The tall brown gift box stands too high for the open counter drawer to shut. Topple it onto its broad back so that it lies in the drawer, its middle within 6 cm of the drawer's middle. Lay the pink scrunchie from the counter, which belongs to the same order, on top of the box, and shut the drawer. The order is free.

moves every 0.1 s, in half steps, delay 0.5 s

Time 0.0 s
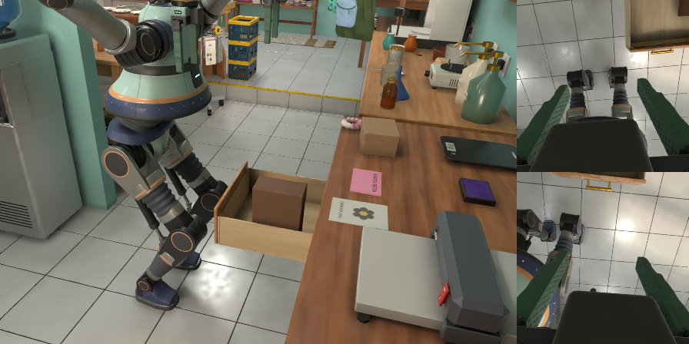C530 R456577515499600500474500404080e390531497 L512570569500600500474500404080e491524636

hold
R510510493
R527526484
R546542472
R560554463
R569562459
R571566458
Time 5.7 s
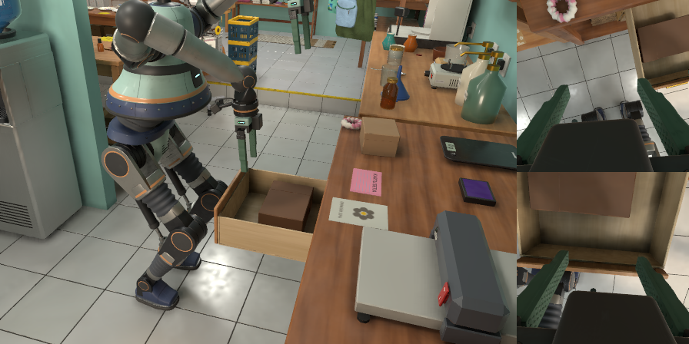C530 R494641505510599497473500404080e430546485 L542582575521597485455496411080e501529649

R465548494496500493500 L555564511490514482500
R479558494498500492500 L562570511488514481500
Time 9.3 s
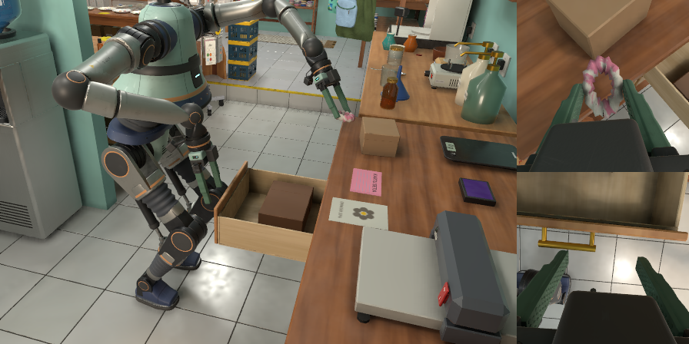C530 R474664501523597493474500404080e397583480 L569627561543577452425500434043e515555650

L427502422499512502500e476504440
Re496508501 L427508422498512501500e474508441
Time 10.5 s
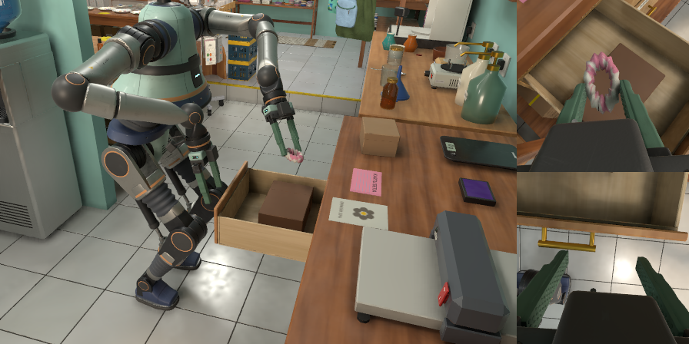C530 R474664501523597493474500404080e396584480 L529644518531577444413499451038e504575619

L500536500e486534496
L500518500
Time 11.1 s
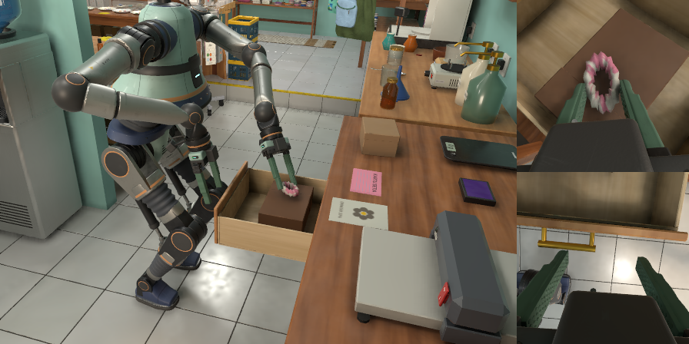C530 R474664501523597493474500404080e396584480 L528668518531577444413500451038e499595617

L500500500500500500536
L500500500
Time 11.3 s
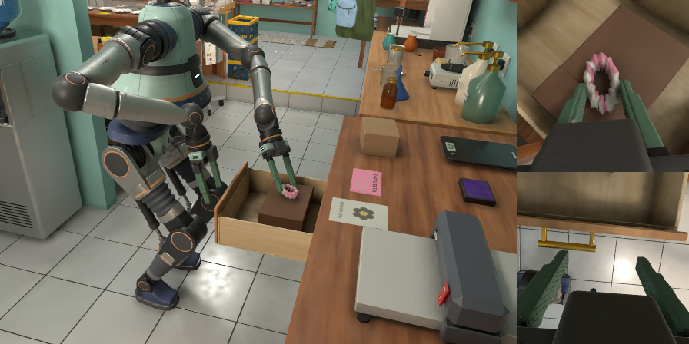C530 R474664501524597493474500404080e396584480 L528669518532576444413500451038e499596617

hold
hold
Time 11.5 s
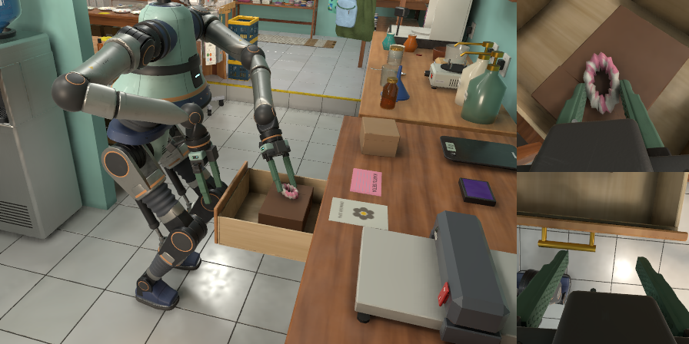C530 R474664501523597493474500404080e396584480 L528669518532576444413500451043e499596617

hold
hold
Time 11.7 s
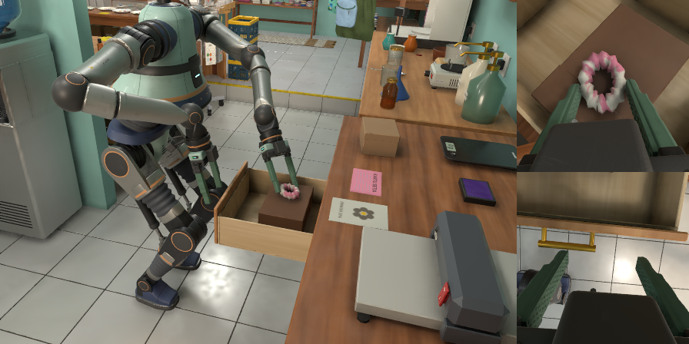C530 R474664501523597493474500404080e396584480 L528669518532577444413500451061e499596616

L501496502
L498474507
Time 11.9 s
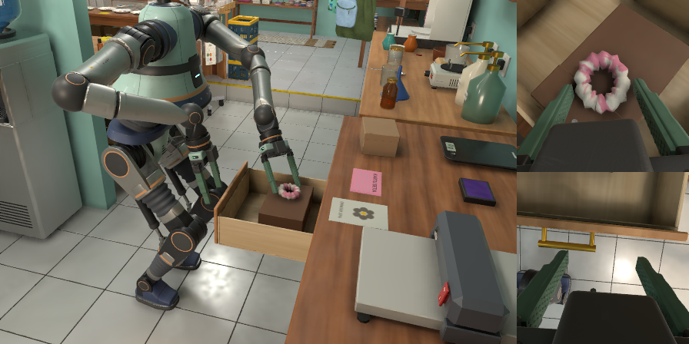C530 R474664501523597493474500404080e396584480 L528669518532576444413500451079e499596617

L496448514
L495428524
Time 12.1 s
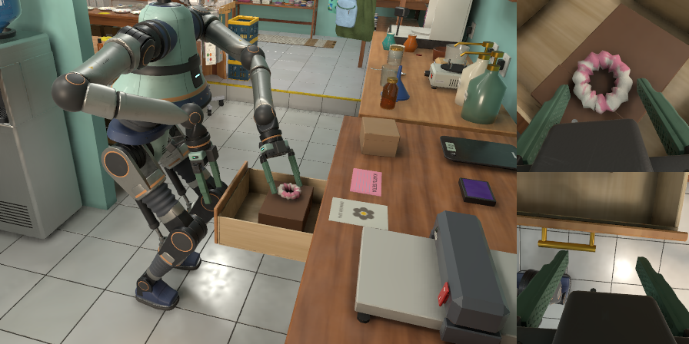C530 R474664501523597493474500404080e396584480 L528669518532576444413500451079e499596617

L494420535
L492420557e548432563
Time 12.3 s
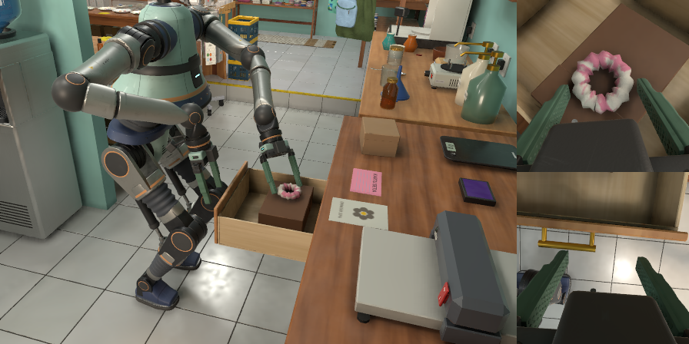C530 R474664501523597493474500404080e396584480 L528669518532577444413500451079e499596617

L489424574
L489428584
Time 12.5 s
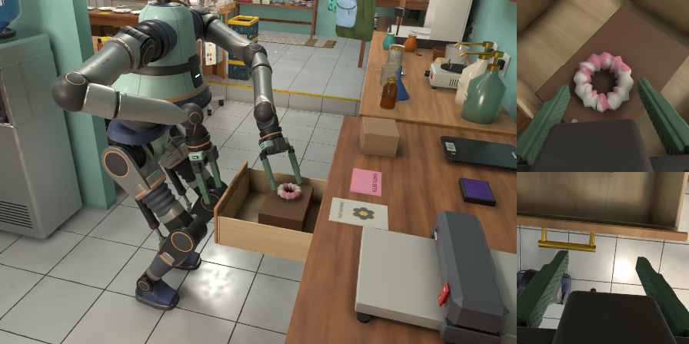C530 R474664501523597493474500404080e396584480 L528663519532576444413500451079e502592619

L491434582
L493448567
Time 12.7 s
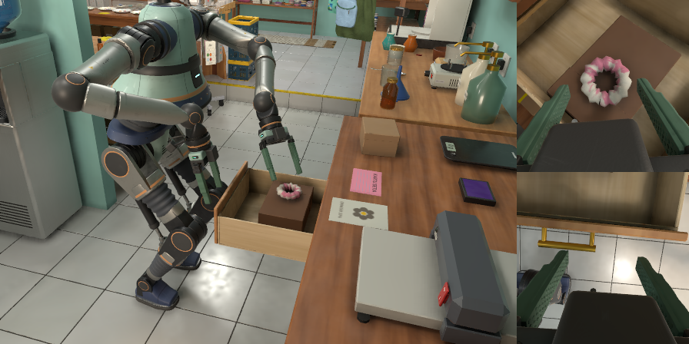C530 R474664501523597493474500404080e396584480 L528655523532576444413500451079e507586624

L493464548
L497482526
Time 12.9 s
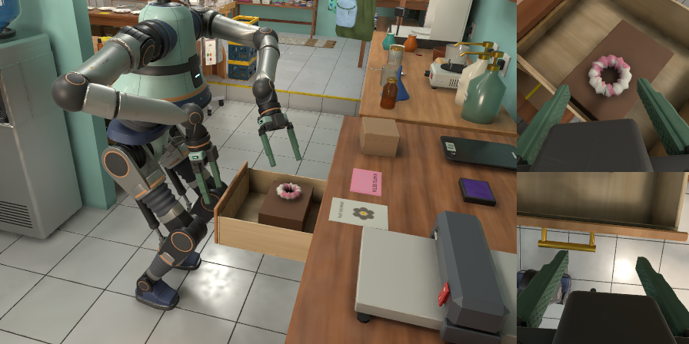C530 R474664501524597493474500404080e396584480 L526646531532576444413500451079e512579632

hold
hold
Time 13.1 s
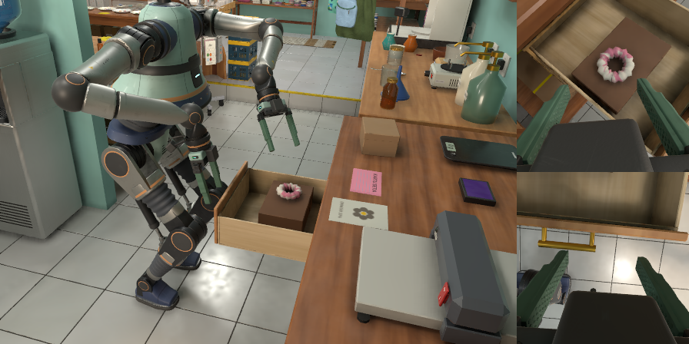C530 R474664501524597493474500404080e396584480 L525639540532576443413500451079e516574641

hold
R515506495
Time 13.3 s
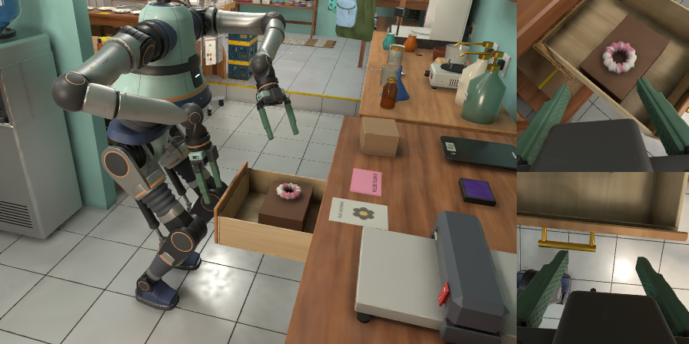C530 R474664501523597493474500404080e396584480 L525635545532576443413500451079e517571647

R533512490499500498500
R545514489499500496500
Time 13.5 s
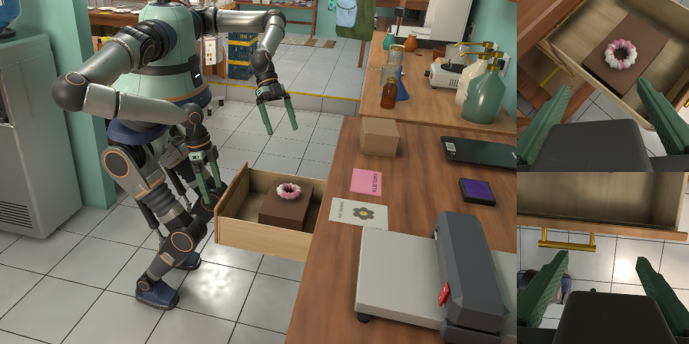C530 R474664501523597493474500404080e396585480 L525634546532576444413500451079e517570648

R554510486498500492500
R572506481495500485500
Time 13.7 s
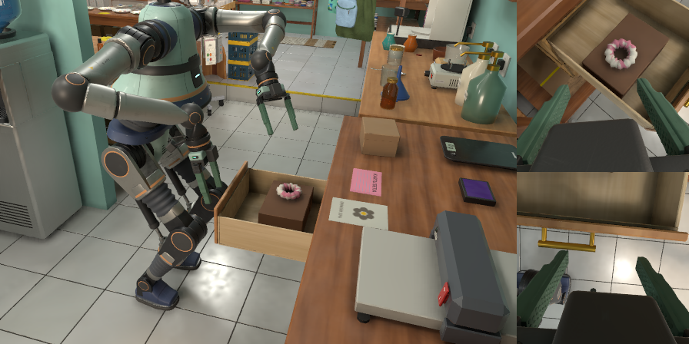C530 R474664501523597493474500404080e396585480 L525634546532576444413500451079e517570648

R587506476494500479500 L500500500
R596504474493500477500
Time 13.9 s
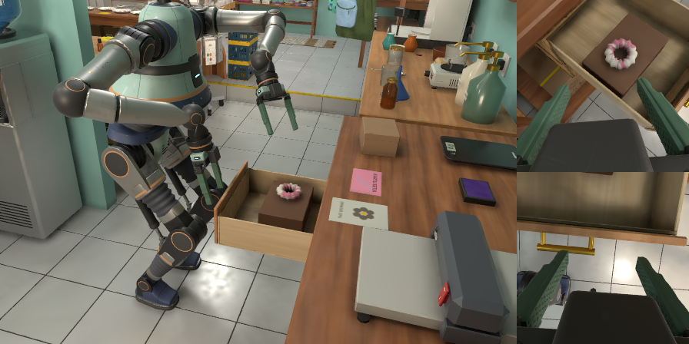C530 R477665500524597494474500404080e396593482 L525634546532576444413500451079e517570648

R604500471493500475500e547558526
R606500471493500475500
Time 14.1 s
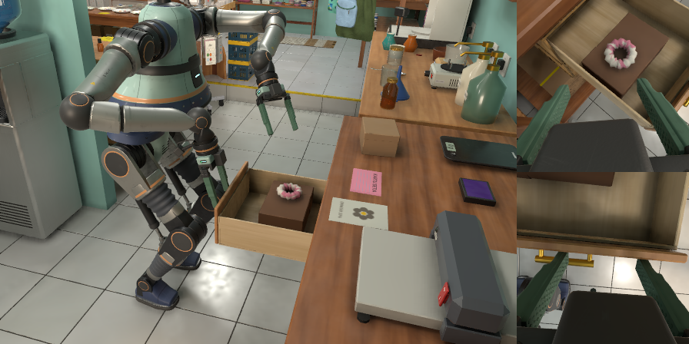C530 R483667498526596493473500404080e399600483 L525634546532576444413500451079e517570648

R604500471493500475500
R604500471492500473500
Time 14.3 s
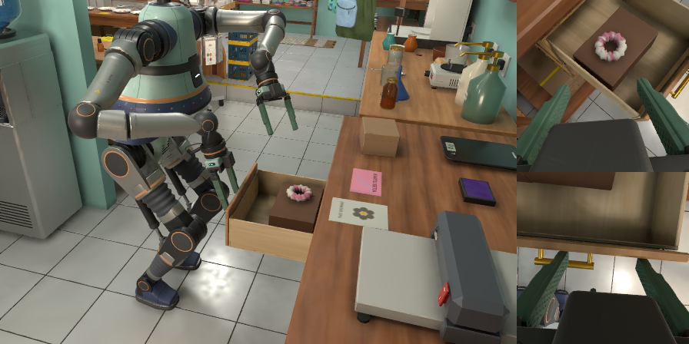C530 R492667496533594491473500404080e402607485 L525634546532576444413500451079e517570648

R602500472493500475500e556514513
R605500473493500475500e561500507
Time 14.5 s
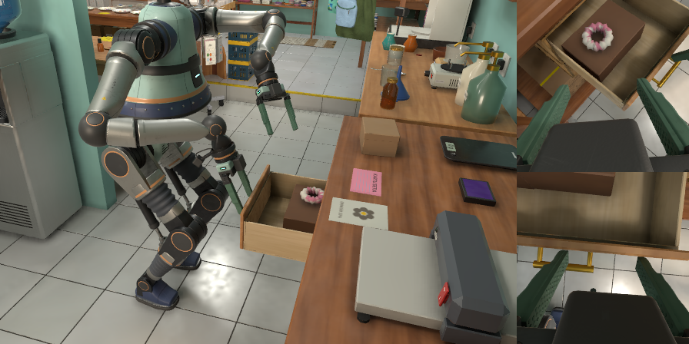C530 R503668493541591489473500404080e408613488 L525634546532576444413500451079e517570648

R599500475493500475500e561496507
R589500476495500476500e555496509
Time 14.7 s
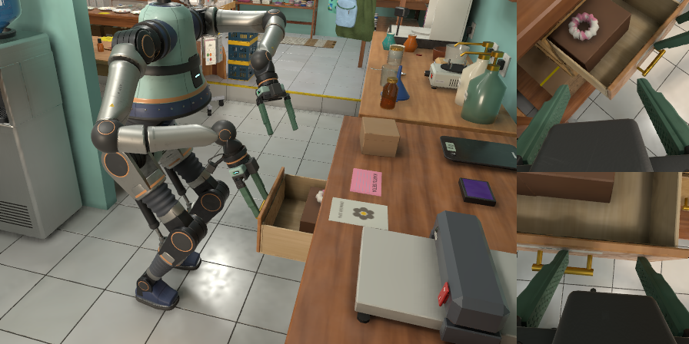C530 R514668490549586487473500404080e414617491 L525634546532576444413500451079e517570648

R572500481497500482500e548496509
R552500487497500488500e536496508
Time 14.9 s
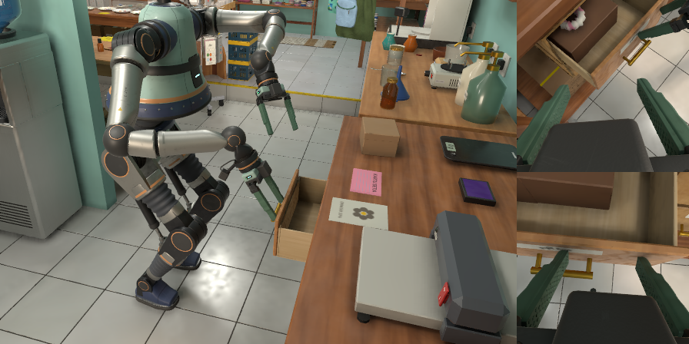C530 R526668487557581484474500404080e420620492 L525634546532576444413500451079e517570648

R535500492498500492500e526494505
R523498493e519492501
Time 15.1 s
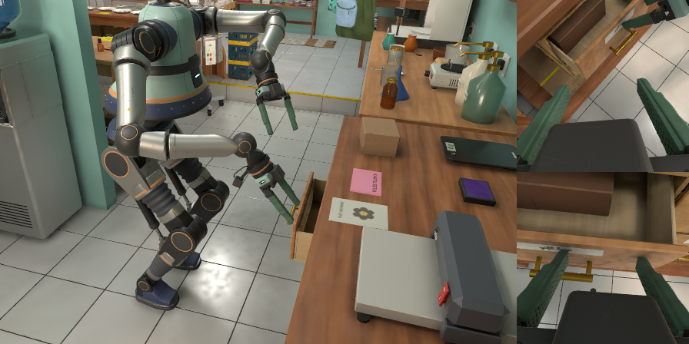C530 R537668484564575482474499404080e427619493 L525634546532576444413500451079e517570648

R517498495499500498500e516492499
R515500495e515490500
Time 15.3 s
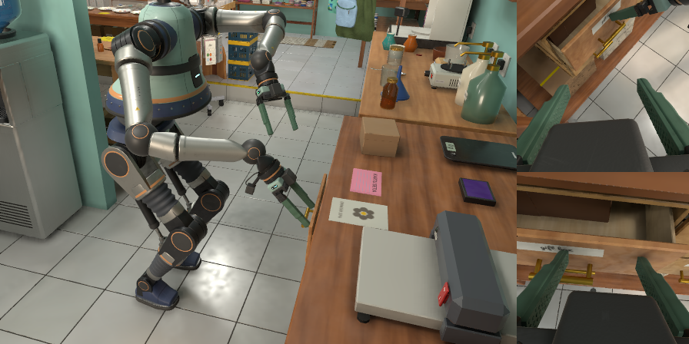C530 R545668482569570481474500404080e432619494 L525634546532576444413500451079e517570648

R513500496e515490502
R510500497e511494501
